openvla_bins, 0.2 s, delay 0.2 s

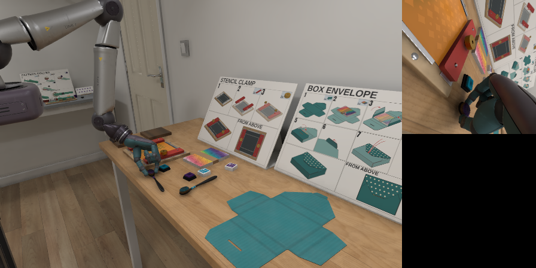R -169 125 932, 31 92 -24, 90 -20 38, 10, tips 15 28 124, 15 61 126, 6 44 73, -10 40 65, -21 40 59. Base. Camera 419, -8 -94 -32

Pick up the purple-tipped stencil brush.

129 111 117 128 128 128 20 128 128 128 128 128 128 128 128 128 128 128 128 128 128 128 128 128 128
